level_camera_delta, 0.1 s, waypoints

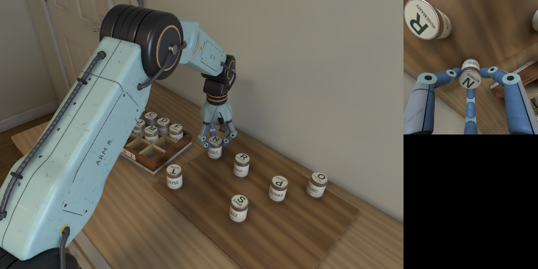R 50 606 738, 1 100 1, -94 0 34, 38, tips 0 -28 146, 23 13 145, -22 13 146. Base. Camera 678, 1 62 79, 100 -1 0

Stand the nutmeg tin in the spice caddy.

R500495500500500499486t500516494i481489491m520489490 B500500500
